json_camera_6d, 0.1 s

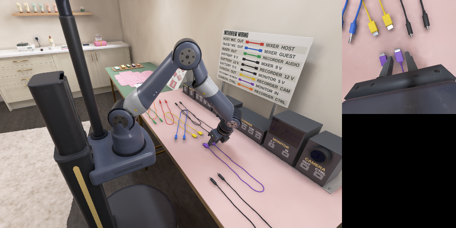R 224 150 912, -19 59 78, 88 -25 41, 35. Base. Camera 1429, -1 -86 -51
{"arm": {"position": [0.224, 0.150, 0.912], "rotation": [-0.442, -0.763, 0.471, 0.875, -0.253, 0.412], "gripper": 0.035}, "base": [0.000, 0.000, 0.000]}

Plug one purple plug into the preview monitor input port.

{"arm": {"position": [0.224, 0.150, 0.913], "rotation": [-0.441, -0.762, 0.473, 0.876, -0.252, 0.411], "gripper": 0.000}, "base": [0.000, 0.000, 0.000]}
